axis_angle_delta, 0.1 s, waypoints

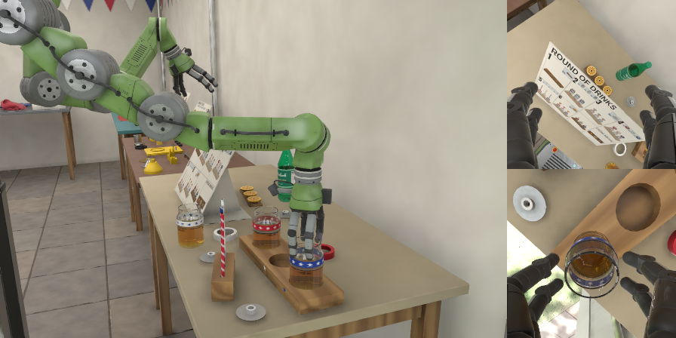R 627 -385 124, 0 0 -100, 63 78 0, 77, tips 19 -47 146, 18 46 147, -18 46 146, -18 -46 147. L 551 381 415, 51 13 -85, 63 -73 26, 126, tips 18 74 147, 18 -74 147, -18 -74 147, -18 74 147. Base. Camera 217 -1219 543, 31 92 -25, 94 -33 -1

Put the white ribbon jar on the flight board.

right position: 0.0 0.0 0.0; gripper: 7.7; thumb: 0.0 -0.1 0.0; index: 0.0 0.0 0.0; middle: 0.0 0.0 0.0; ring: 0.0 0.0 0.0
left position: 0.0 0.0 0.0; rotation: 0.70 0.51 -0.50 0.1
base: 0.0 -0.1 0.0
